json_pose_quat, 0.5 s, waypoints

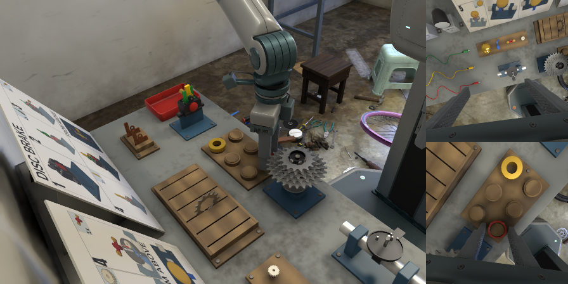R 563 -42 870, 0 0 -100, -80 -60 0, 52. L 589 343 1163, 0 0 -100, 0 -100 0, 128. Base. Camera 926 420 1430, -33 -68 -66, -86 50 -8
{"right": {"position": [0.563, -0.042, 0.870], "rotation": [0.001, 0.895, -0.446, 0.003], "gripper": 0.052}, "left": {"position": [0.589, 0.343, 1.163], "rotation": [0.001, 1.000, 0.001, -0.001], "gripper": 0.128}, "base": [0.000, 0.000, 0.000]}

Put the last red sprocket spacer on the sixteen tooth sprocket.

{"right": {"position": [0.563, -0.042, 0.898], "rotation": [0.004, 0.895, -0.447, 0.006], "gripper": 0.033}, "left": {"rotation": [0.000, 1.000, 0.001, -0.001]}}
